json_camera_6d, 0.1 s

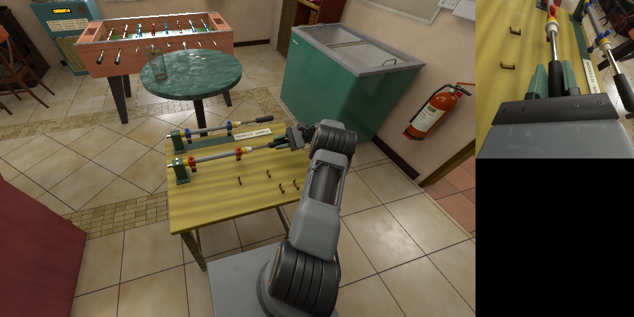R 170 -66 845, -96 26 13, -23 -96 17, 27. Camera 692, 0 -66 -75
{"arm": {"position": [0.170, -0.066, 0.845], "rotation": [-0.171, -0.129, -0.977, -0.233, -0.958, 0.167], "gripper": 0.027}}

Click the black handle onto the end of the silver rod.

{"arm": {"position": [0.175, -0.065, 0.845], "rotation": [-0.165, -0.135, -0.977, -0.231, -0.958, 0.171], "gripper": 0.048}}
